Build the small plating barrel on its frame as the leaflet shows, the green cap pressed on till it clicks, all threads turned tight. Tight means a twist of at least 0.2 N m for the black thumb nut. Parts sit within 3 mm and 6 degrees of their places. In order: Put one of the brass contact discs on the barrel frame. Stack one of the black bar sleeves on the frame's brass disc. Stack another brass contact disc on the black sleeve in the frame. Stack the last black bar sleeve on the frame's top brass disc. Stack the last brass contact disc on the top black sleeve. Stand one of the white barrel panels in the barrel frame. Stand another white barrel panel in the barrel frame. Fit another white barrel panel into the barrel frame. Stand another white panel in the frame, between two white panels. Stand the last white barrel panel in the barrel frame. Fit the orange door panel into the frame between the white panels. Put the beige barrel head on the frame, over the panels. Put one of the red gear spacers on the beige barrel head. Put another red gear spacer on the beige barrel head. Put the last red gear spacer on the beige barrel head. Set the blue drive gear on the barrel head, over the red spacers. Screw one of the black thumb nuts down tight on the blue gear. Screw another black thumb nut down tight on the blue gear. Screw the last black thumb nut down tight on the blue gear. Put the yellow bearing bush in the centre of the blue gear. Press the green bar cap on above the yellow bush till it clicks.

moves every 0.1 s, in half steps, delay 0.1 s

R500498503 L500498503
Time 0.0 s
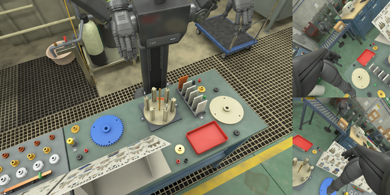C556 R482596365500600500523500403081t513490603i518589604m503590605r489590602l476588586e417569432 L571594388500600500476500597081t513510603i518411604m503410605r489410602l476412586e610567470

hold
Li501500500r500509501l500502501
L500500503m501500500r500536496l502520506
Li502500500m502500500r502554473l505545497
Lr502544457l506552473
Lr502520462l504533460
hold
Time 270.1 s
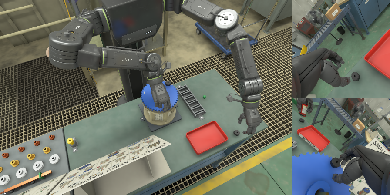C556 R512661349499600500539501408033t513516604i520562605m505562606r492534555l482533549e433586355 L601687330500600500477500597037t513486604i520436605m505436605r491466556l482467550e582614421

R533498553i500500501
R500500533i500503500
R483498501i500502500
R463498475
R443500466
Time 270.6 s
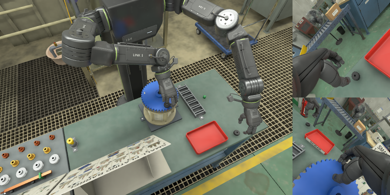C556 R517661354499600500540500408034t513516604i520562605m506564605r492534555l482533549e441586356 L601687330500600500477501597037t513486604i520436605m505436605r491466556l482467550e582614421

R434500480e436498496
R438500498e449496499
R464500492m499495500e472498499
R496500478i499492500m500499500e500500500
R545500490i499490499
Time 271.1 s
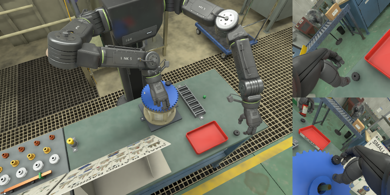C556 R509661350500600500540500408036t513516604i520569606m505562605r492534555l482533549e432586355 L601687330500600500477500597037t513486604i520436605m505436605r491466556l482467550e582614421

R582500515i499492499
R569500543i500498500
R533498553i500501500
R500498533
R484498502i500502500
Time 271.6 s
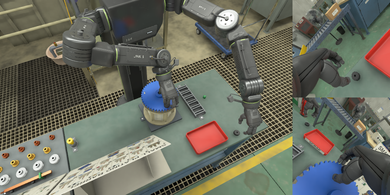C556 R519662355499600500539501408033t513516604i520561605m505563605r492534555l482533549e443586356 L601687330500600500477500597037t513486604i520436605m505436605r491466556l482467550e582614421

R463498475e465498497
R443500466
R434500480
R438500498m498495499
R463500491m499495499
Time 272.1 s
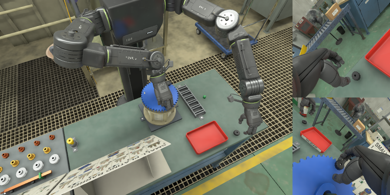C556 R511661351500600500540500408038t513516604i521570605m505564605r492534555l482533549e434586355 L601687330500600500477500597037t513486604i520436605m505436605r491466556l482467550e582614421

R496500478i498492500m500498500
R545500490i499490499m501500500e546504500
R582500515i499492499e585502505
R569500543i500498500m500501500
R533498556i500501500
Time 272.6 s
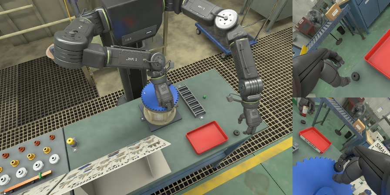C556 R518662351499600500539501408032t513516604i519560605m506562605r492534555l482533549e441586356 L601687330500600500477500597037t513486604i520436605m505436605r491466556l482467550e582615421

R500498533
R483498501
R462498474
R443500466
R434500480e436496496
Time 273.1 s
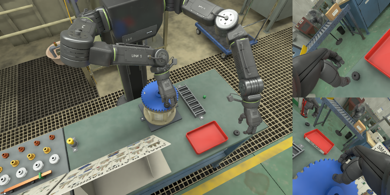C556 R516661352499600500540500408036t513516604i520562605m507567606r492534555l482533549e438586356 L601687330500600500477500597037t513486604i520436605m505436605r491466556l482467550e582614421

R438500498m498495499
R464500492m499495499
R489500476i499492500m500498500
R502500470i499489500m501500500
Ri499492499
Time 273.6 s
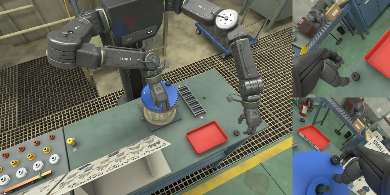C556 R509662349499600500540500408034t513516604i520565605m505562605r492534555l482533549e432586355 L601687330500600500477500597037t513486604i520436605m505436605r491466556l482467550e582614421

Ri500499500m500501500
Ri500502500
hold
hold
R541498521
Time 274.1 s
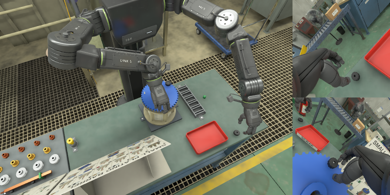C556 R509662347499600500540501408034t513516604i520562605m505563605r492534555l482533549e432586355 L601687330500600500477500597037t513486604i520436605m505436605r491466556l482467550e582614421

R578500539499502498500e588502506
R571500556e585496508
R534500560
R501500534
R483498501
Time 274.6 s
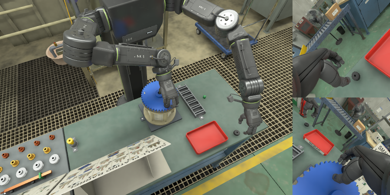C556 R519662354499600500539500408034t513516604i520562605m505563605r492534555l482533549e443586356 L601687330500600500477500597037t513486604i520436605m505436605r491466556l482467550e582614421

R462498474
R443500466
R434500480
R436500496
R461498492m499494499
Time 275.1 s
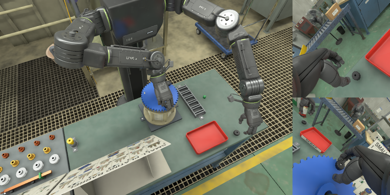C556 R512662351500600500539500408038t513516604i522568606m506566605r492534555l482533549e436586355 L602687330500600500477500597037t513486604i520436605m505436605r491466556l482467550e582614421

R494498479i498492500m500498500e497500500
R545500490i498489499e547500502
R582500515i499493499e586500507
R571500543i500498500
R534498554
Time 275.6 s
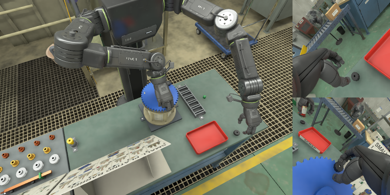C556 R516662350500600500539500408033t513516604i519560605m505562605r492534555l482533549e437586355 L601687330500600500477500597037t513486604i520436605m505436605r491466556l482467550e582614421

R502498532i501502500
R483498501
R462498474i500502500
R443500466
R433500479
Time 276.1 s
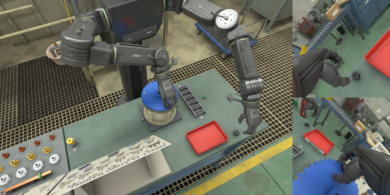C556 R516662352500600500539500408036t513516604i520562605m507567606r492534555l482533549e439586356 L601687331500600500477500597037t513486604i520436605m505436605r491466556l482467550e582615421

R438500498e448496498
R462498494m499495499e473496501
R493498478i499492500e494500499
R524498479i499489499m499500500e523502500
R544498491500494500500i500493499m500501500
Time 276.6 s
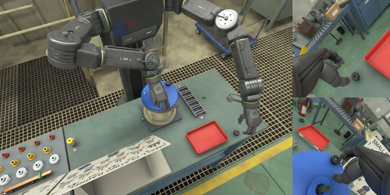C556 R510662348500600500539500408033t513516604i520562605m505562605r492534555l482533549e433586355 L601687330500600500477501597037t513486604i520436605m505436605r491466556l482467550e582614421

R541498504500460500500i500499500
R526498508500430500500t500502500m501497500l501499501
R508500507500432500500t500504500m500495500
R498500504499454498500t500505500
Rt500504500m500495500
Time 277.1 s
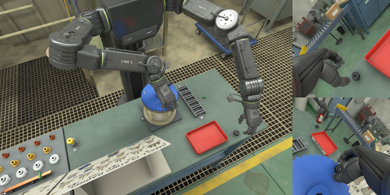C556 R515662349499600500564501423029t513518604i520561605m505559605r492534555l482533550e432587355 L601687330500600500477500597037t513486604i520436605m505436605r491466556l482467550e582614421

Rt500504500m500495500
Rt500504500m500495500
R498500501500506500500t500505499i500497499m500498499e506496501
R498500501500534500500t501517495i499491498m500493497r500501498l500500498e527494502
R498500501500568500500t503528489i499485496m499488494r500500497
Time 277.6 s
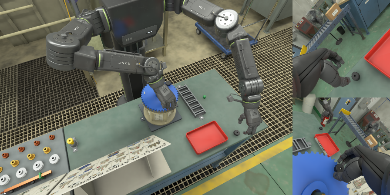C556 R515662349500600500565500424022t513522604i520558605m505556605r492534555l482533550e431587355 L601687330500600500477500597037t513486604i520436605m505436605r491466556l482467550e582614421

R500498500500594500500t503530487i499486496m499485493l501500498e580488509
R500498500500606500500t504530487m499483493r500500498l501500498e604464523
R499498498498610501500i498490497m499482492r500500498e619440542
R496498498498612501500t507530487r500500498l500500498e620444551
R493498498498614501500r500500498l500500498e619450560
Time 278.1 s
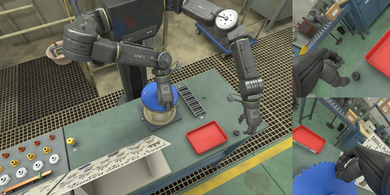C556 R515662349500600501504501400017t509524604i519552604m504556605r492534551l483533547e450580360 L601687330500600500477500597037t513486604i520436605m505436605r491466556l482467550e582615421

R493498498498608501500e607466557
R493498500498580501500t509530487r500500498l500501498
hold
R492498503498520501500t511530486r500501498
hold
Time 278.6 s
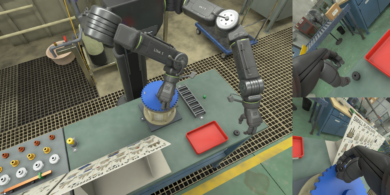C556 R515662348500600500456500410017t508524604i519552604m504556605r492534549l482534544e463575367 L601687330500600500477500597037t513486604i520436605m505436605r491466556l482467550e582614421

R492498503t512530486l500501499
hold
Rt509523491i498492497m502486494r500501499
Rt503508498i499497499m501495498r500501500
R493496500t499499500i499500500m500501500r500500501l500499501
Rt499499500i499501500m499501500r500499501
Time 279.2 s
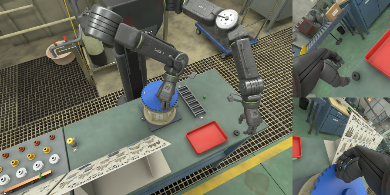C556 R515662348499600500454500411018t509524604i521553604m504556605r492535548l482535543e463575367 L601687330500600500477500597037t513486604i520436605m505436605r491466556l482467550e582614421

Rt500499500i499502500m499502500r500499500
Rt500499500i500502500m499503500
R497498502502492499500t501494500i500505500m500506500r500500501l500500501
R498498501502454499500t503493500i500508500m501504500r500499502l500500502e476488496
R498498501502410499500t503495501m502503500r500500505l500500503e439490479
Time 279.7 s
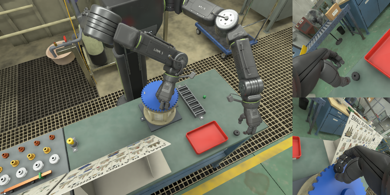C556 R514662348499600500455500411026t508520604i520557605m502560605r492534548l482534544e463575367 L601687330500600500477500597037t513486604i520436605m505436605r491466556l482467550e582614421

R498498501500374500500i500502501m502501500l500500502e402502462
R498498504499358498500t502501500r500500503e372530445
R498498504500352497500r500500503l501499503e354552441
R498498504500358497500t501505500i500498500m501497500e356568447
R497500502498394497500t500505500i500494500m500495500
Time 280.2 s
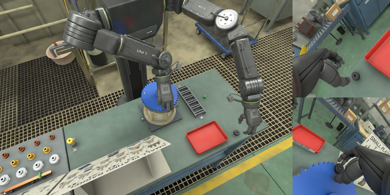C556 R515662348499600501528501404034t512516604i520563606m505563606r492534554l482533548e446576361 L601687330500600500477500597037t513486604i520436605m505436605r491466556l482467550e582614421

R497500502498438497500m500495500
R498500501t500505500i500494500m500494500
R500500503t500499500i500494500m500494500
Rt500499500i500494500m500494500
R498500501500504500500i500494500m500500499
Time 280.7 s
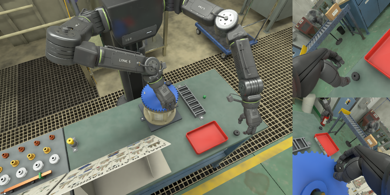C556 R515662349500600500568500427022t513520605i520554606m505555606r492534555l482532550e432583356 L601687330500600500477500597037t513486604i520436605m505436605r491466556l482467550e582614421

R498500501500534500500t501509498i499496499m500496498
R500500503500566500500t502523493i498491496m500490495r500500498l500501499
R501500502500594500500t504534486i497485493m499484493l500500498
R501500502500606500500t504527490i497488495m499486494r500500497e595492515
R502498499500612500500t506524492i498490497m499487495l501500498e612466534
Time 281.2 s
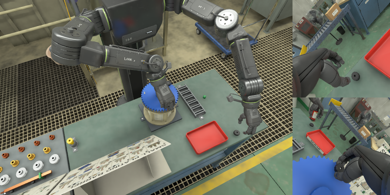C556 R515662349500600500546501411018t510523604i521551605m506555605r492534554l482533549e437584356 L601687330500600500477500597037t513486604i520436605m505436605r491466556l482467550e582614421

R499498498498612501500t510527489i498491496m499484493r500500498l501500498e618460545
R498498497498614501500t514530487i498490496m499482492r500500498e620458557
R496498498498608501500t516534484i497490495m498480490r499500498l500500498e607470557
R496496498497580500500t519533485m499479490r499500498l500500498
Rr500500498
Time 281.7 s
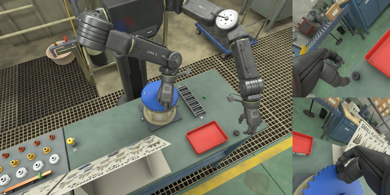C556 R516662348500600501467501406014t503525603i520548604m501555605r492534551l483533546e462576366 L601687330500600500477500597037t513486604i520436605m505436605r491466556l482467550e582614421

Rt520532485r500501498l500501498
R494496499500508500500t522532485r500501498
hold
Rt523533484i498490496r500501499l500501499
hold
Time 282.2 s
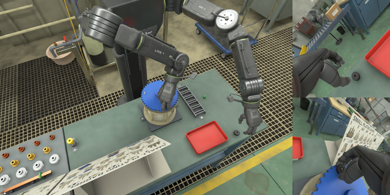C556 R516662348500600500455500411014t501525602i520547604m503556605r492535548l482534543e464576367 L601687330500600500477500597037t513486604i520436605m505436605r491466556l482467550e582614421

Rt516526491i498492497m502484493
R491496502t507509499i499497499m501494498
R488494504t499499500i499501500m499500500r500499500l500499501
Rt500499500i499502500m499501500
Rt500498500i499502500m499502500
Rt501498500i499503500m499502500
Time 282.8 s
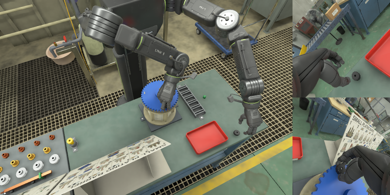C556 R516662348500600500454500411018t500523603i521549604m503558606r492534548l482534544e463576367 L602687330500600500477500597037t513486604i520436605m505436605r491466556l482467550e582614421

R488496504500492500500t503494500i499507500m499505499r500500501
R490496503500454500500t507493501i500512500m501507499r500500503l500500502e475488494
R495498504500410500500t508495501i499512500m502504499r500499503e440492478
R501500502500374500500t507498501m503500500r500500505l501499505
R502500503502358499500t505500501i499502501e373528447
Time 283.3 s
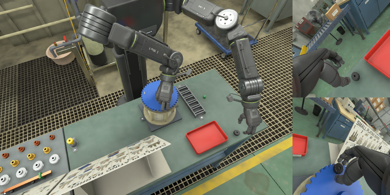C556 R515662348499600500488500401035t509516604i520564605m504564605r492533551l482533546e456574365 L601687330500600500477500597037t513486604i520436605m505436605r491466556l482467550e582614421

R500498503502352499500e354552441
R498498504500356497500t502503500m500498500r500500502l500500502e357562449
R495498504498394497500t501505500i500495500m500495500
R497500502498438497500t501505500i500495500
R500500503t501504500i500494500m500495500
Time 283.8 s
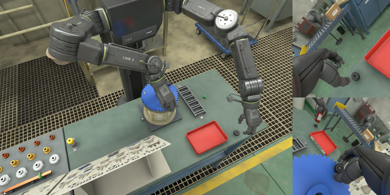C556 R515662348499600500563501422028t512519604i520561605m505560605r492534555l482533550e436580357 L601687330500600500477500597037t513486604i520436605m505436605r491466556l482467550e582614421

Rt500503500i500495500m500495500
Rt500499500i500494500m500495500
R498500501500504500500i500494500m501500500
R498500501500532500500t501501500i500498500m500499500
R500500503500566500500t502515497i499495498m500494498r500500499l500500499
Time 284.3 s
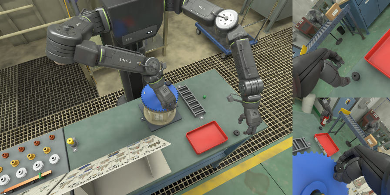C556 R515662348500600500567500426023t512519604i520554606m505556606r492534555l482533550e433582357 L601687330500600500477500597037t513486604i520436605m505436605r491466556l482467550e582614421

R501500502500594500500t503527491i498489496m499487495r500500498l500500498
R502498503500606500500t505535485i497483493m499483492l501500498e595492515
R503498500498612501500r500500498l501500498e612468534
R503498498498612501500t510534484i497484493m499481491r500500498l501500498e617464544
R498498497498612501500t510530487i498488495m500482492r500500498e613468552
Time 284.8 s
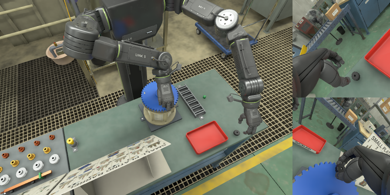C556 R516662348500600501503501400016t507524604i519549604m504555605r492534552l483533547e450579360 L601687330500600500477500597037t513486604i520436605m505436605r491466556l482467550e582614421

R496498495497606500500t511532486m500481491r500500498l500500498e604470556
R496496498497578500500t512534484m500480490r500500498l500500498
R496496498497548500500t513534484i498489496r500500498
Rt514534484r499500498l500501498
R496496501
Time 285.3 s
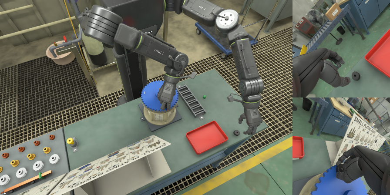C556 R516662348500600500456500410015t508524604i520549604m499554605r492533550l483533545e463575367 L601687330500600500477500597037t513486604i520436605m505436605r491466556l482467550e582614421

Rt512533484i497487494m506482491r500501498
hold
hold
hold
Rt509526490i497490496m496484493r500501500l500501500 L497516502
